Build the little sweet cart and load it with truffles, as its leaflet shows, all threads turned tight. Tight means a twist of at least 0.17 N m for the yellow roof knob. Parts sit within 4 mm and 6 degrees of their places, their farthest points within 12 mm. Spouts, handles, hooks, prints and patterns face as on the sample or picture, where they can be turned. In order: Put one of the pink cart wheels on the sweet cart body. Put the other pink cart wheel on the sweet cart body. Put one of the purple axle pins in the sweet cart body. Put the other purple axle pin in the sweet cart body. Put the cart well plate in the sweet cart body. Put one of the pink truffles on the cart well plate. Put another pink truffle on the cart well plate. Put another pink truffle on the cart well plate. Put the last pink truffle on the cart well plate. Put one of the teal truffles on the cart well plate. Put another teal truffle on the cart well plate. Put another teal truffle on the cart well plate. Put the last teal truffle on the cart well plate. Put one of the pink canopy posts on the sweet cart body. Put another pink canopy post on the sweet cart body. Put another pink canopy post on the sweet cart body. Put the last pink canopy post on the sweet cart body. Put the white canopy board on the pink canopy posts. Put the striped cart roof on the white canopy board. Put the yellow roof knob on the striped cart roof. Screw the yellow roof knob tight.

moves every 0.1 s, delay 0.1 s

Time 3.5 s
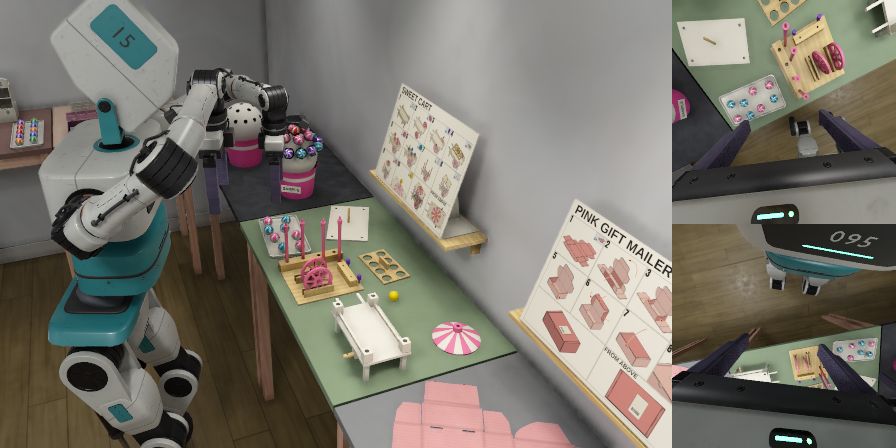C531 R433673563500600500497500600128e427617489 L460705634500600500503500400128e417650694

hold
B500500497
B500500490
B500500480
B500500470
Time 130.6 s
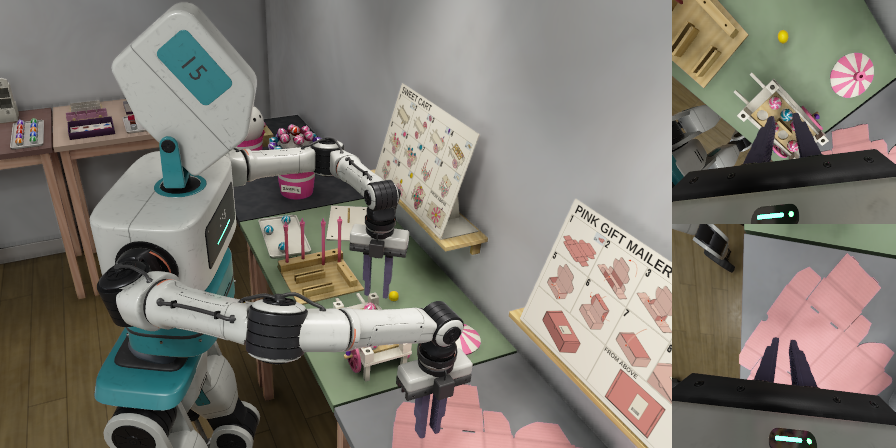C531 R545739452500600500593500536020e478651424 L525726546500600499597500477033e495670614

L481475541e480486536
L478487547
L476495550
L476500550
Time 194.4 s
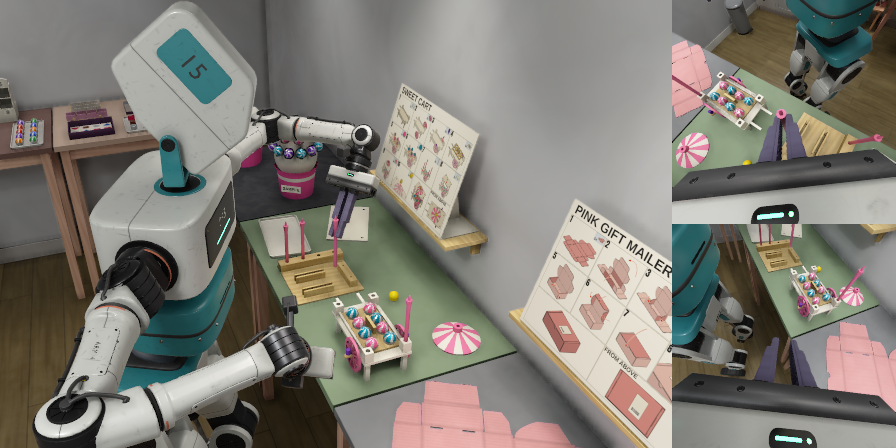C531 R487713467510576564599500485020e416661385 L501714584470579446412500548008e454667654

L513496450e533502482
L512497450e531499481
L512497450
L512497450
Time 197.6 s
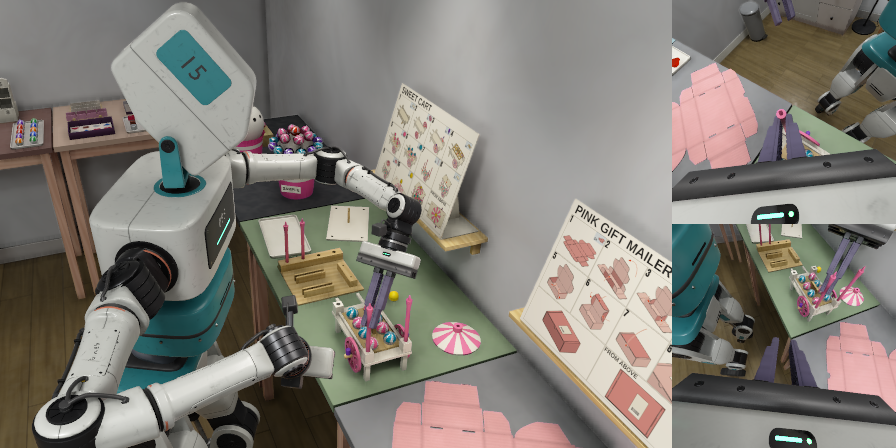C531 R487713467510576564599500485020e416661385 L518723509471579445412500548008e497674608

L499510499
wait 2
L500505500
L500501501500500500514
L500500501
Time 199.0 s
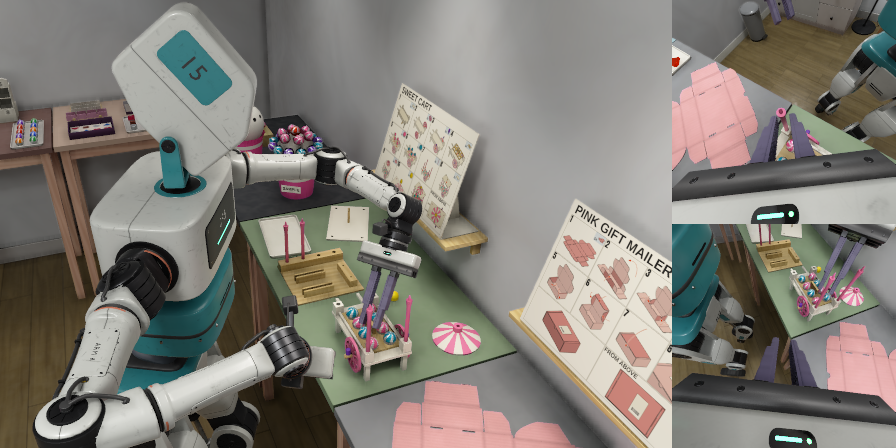C531 R487713467510576564599500485020e416661385 L519722510471578445412500548022e497674609

L506482516501501500504
L500484528501507500500
L493489541501513499500
L486496549501516499500
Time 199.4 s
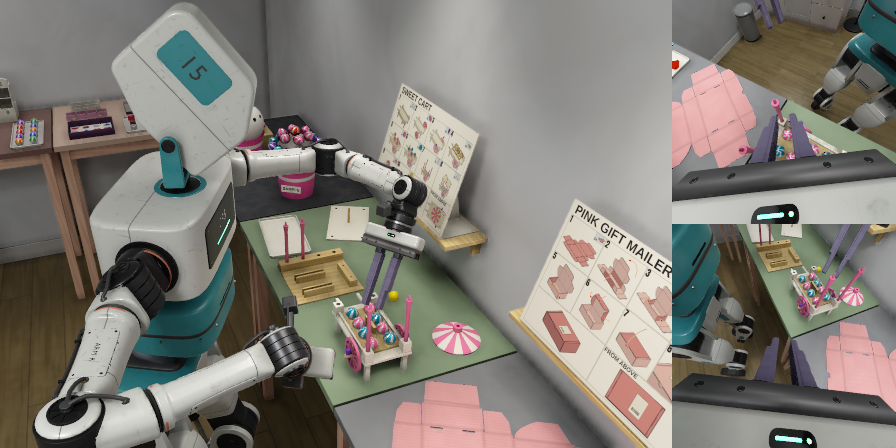C531 R487713466510576564599500485020e416661385 L520715520468579448416500554025e496670613

L481502553502518499500e488499523
L479505554502519499500e488497522
L479505554501520499500e486498523
Re500498500 L479506554501520499500e486500522
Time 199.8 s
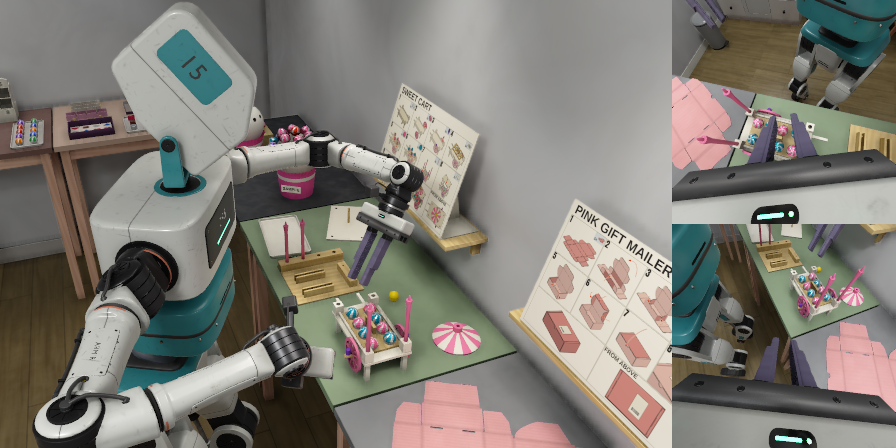C531 R487713467509576564599500485020e416661385 L512716544457581460433501574026e490669623

L480505554502520498500e484500521
L480505555502520498500e483497521
L480505555502519499500
L481505554502519499500
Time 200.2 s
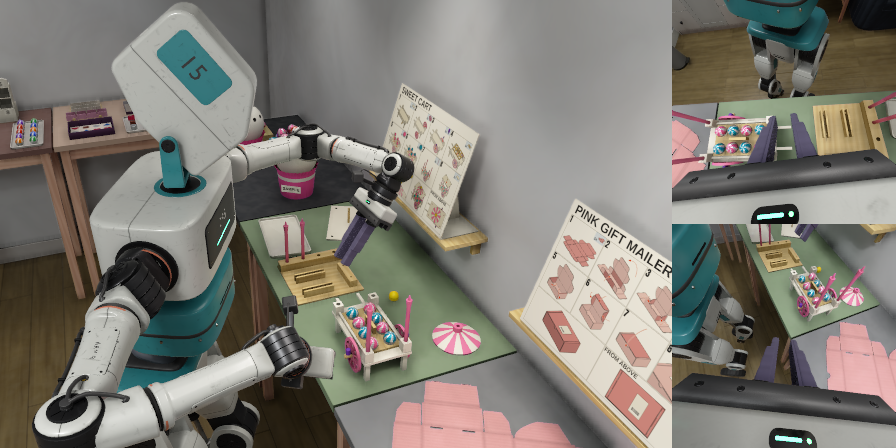C531 R487713467510576564599500485020e416660385 L503718568450583476458501591026e483669633

L482505554501519498500
L482505554501519498500e478490520
L482505554501520498500e475489520
L482504554501520498500e474493519
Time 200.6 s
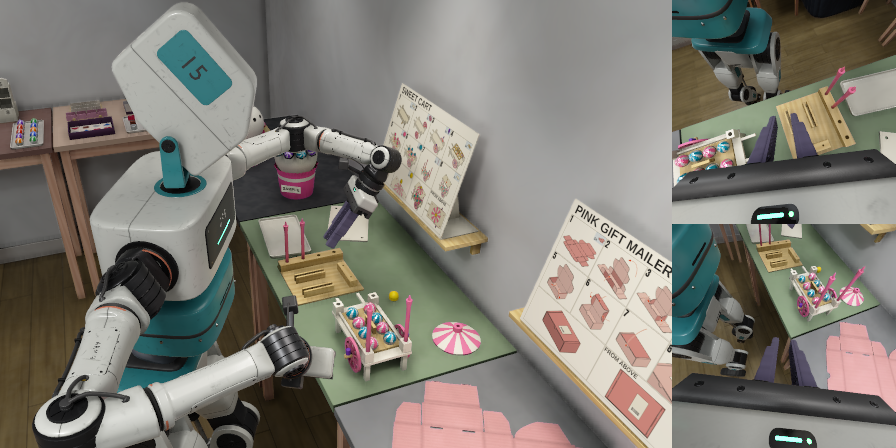C531 R487713467509576564599500485020e416661385 L495720592448585492486501599026e473667643

L482505554501519499500e472493519
Re500499501 L483506553501518498500e470490517
L483507548501517498500e470491514
L485512531500512499500e477497510
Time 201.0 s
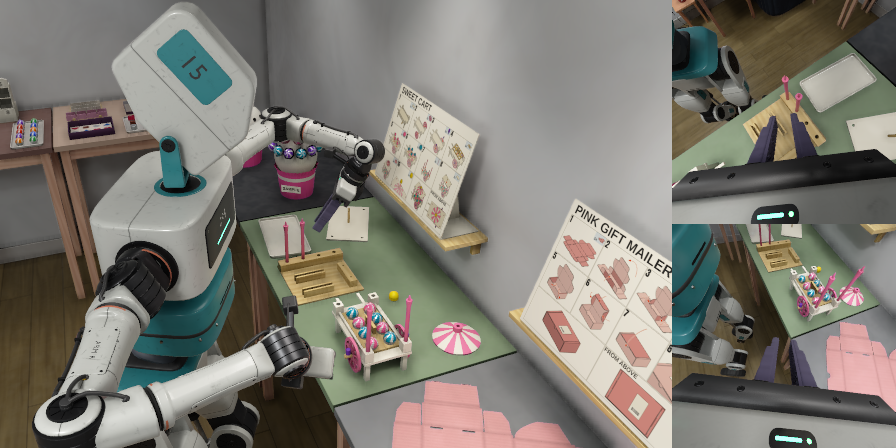C531 R487713467510576564599500485020e416660385 L487723616450586507514500599026e460663651

L488515515500506500500
L494510505
hold
hold
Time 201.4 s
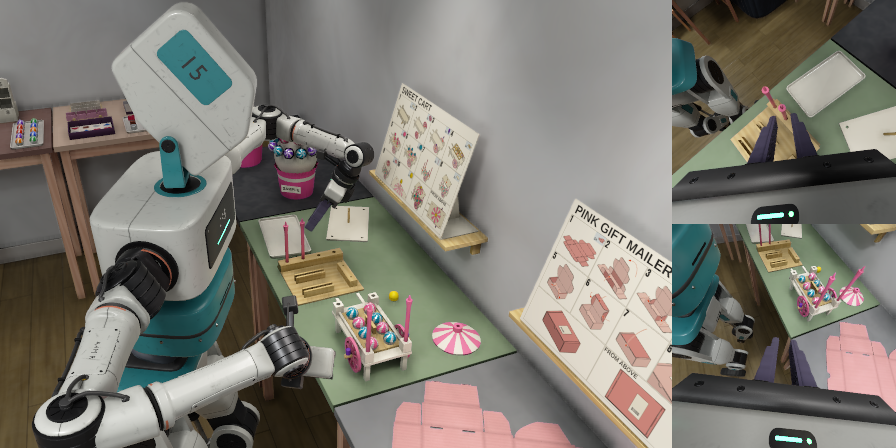C531 R487713467510576564599500485020e416660385 L483727622451587511523500597026e452663655

L500500500
L499501500
L497506501
L493512502
L489517503
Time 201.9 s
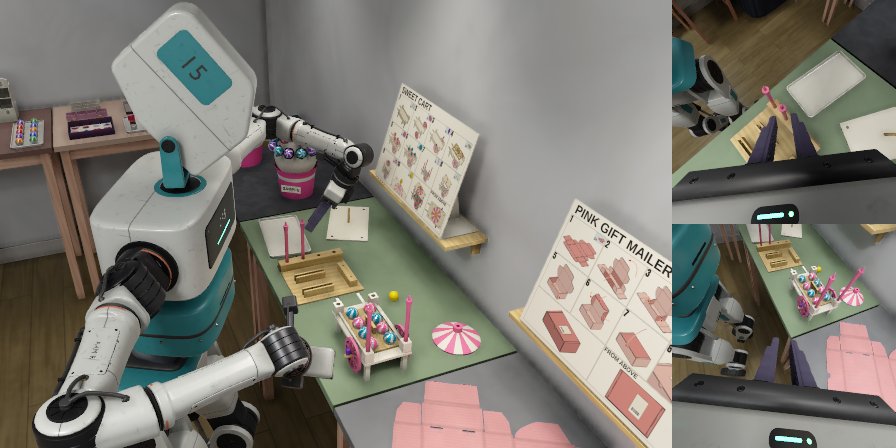C531 R487713467510576564599500485020e416660385 L482728622451587511523500597026e452663655

L488520502
L490518502
L493512502
L497506501
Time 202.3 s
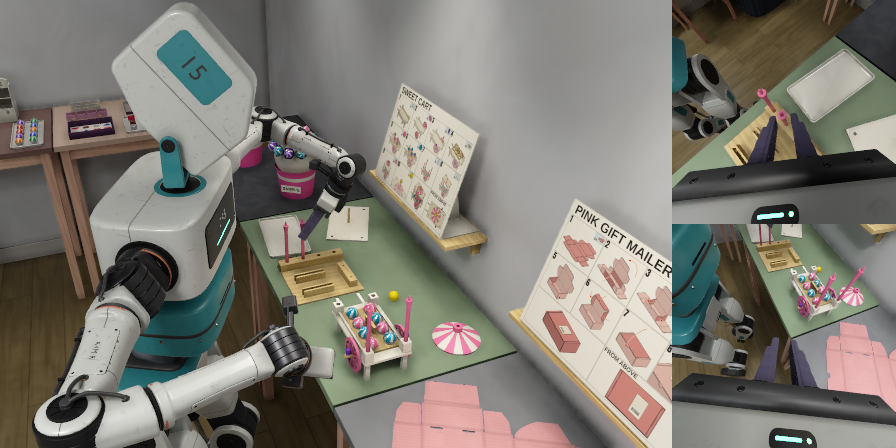C531 R487713467510576564599500485020e416660385 L478736623451587511523500597026e449665656

hold
L500500500
L500500500500500500474
hold
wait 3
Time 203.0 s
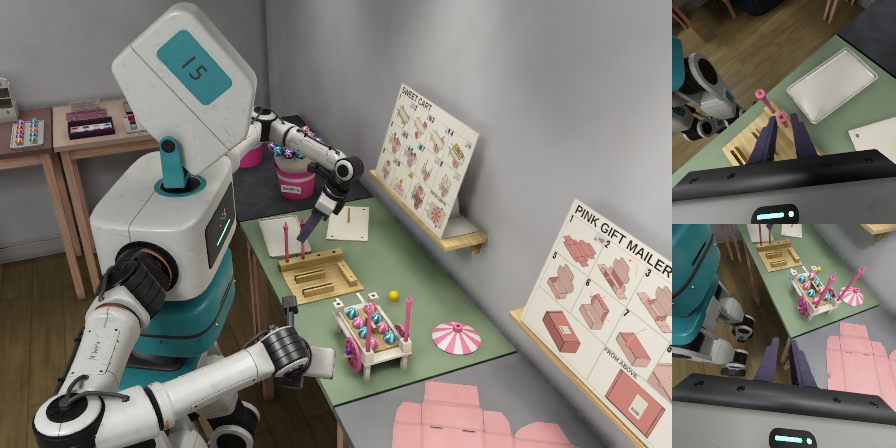C531 R487713467510576564599500485020e416660385 L477738624451587511523500597026e448665656

hold
L500499500
L500494500
L500489500
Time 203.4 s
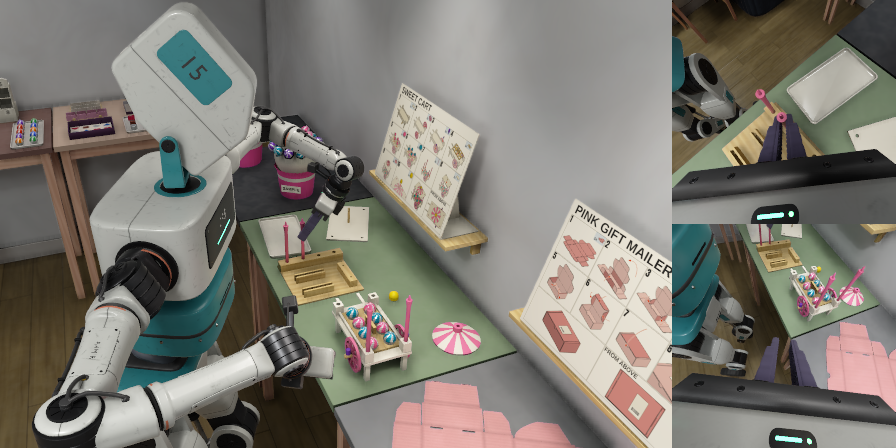C531 R487713467510576564599500485020e416660385 L477738624451587511523500597008e448665656

L500482500
L501478497
L506481481500498500500
L512487465500496500500
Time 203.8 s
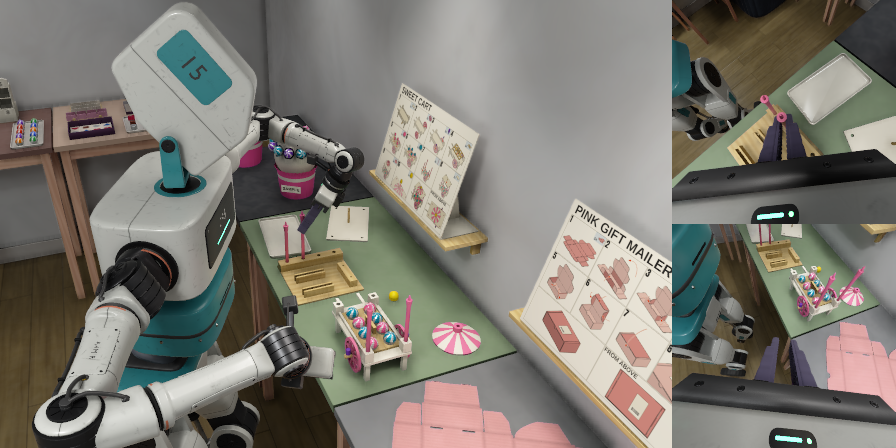C531 R487713467510576564599500485020e416660385 L477730623452587511523500597008e447664656

L515490457500496501500
L516490454500496501500e537492482
L516489454500496500500
L517489455500496499500
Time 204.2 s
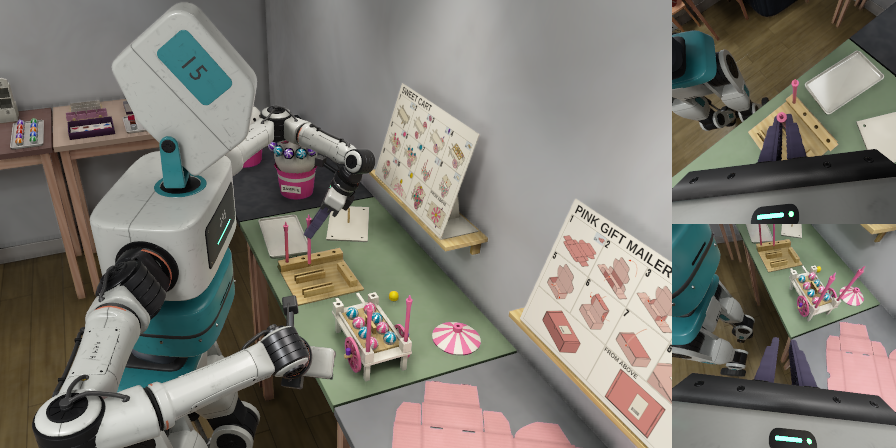C531 R487713467510576564599500485020e416660385 L483725606450586509517500599008e461662650

L517490454499496500500
L516489454499496500500
L516489455499495500500
L516489455499495499500e528492470
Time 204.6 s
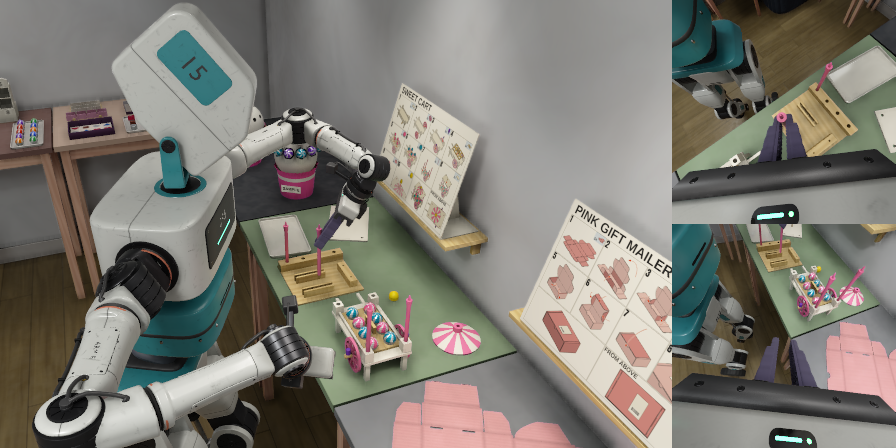C531 R487713467510576564599500485020e416660385 L490720585450586506511499599008e477660639

L516490454500495500500e526492469
L516490454500495500500e524491467
L516490456500495500500
L515491460500494499500
